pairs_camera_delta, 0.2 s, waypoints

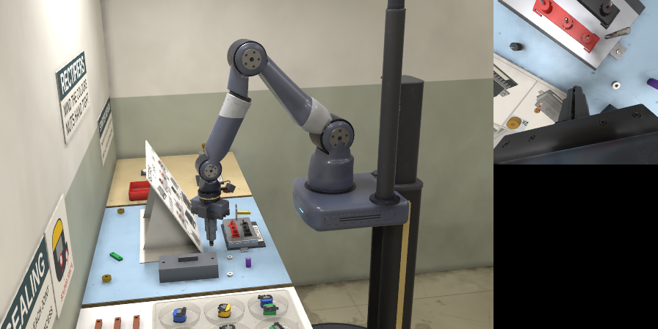R -109 220 1666, 2 95 31, 87 14 -48, 2. Base. Camera 771, -2 -95 -31

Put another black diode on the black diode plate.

position x=+19 y=-30 z=+10 rotation rx=-0.1 ry=-5.7 rz=-1.9 grip=-2 | base forward=+0 left=+0 turn_left=+0.0
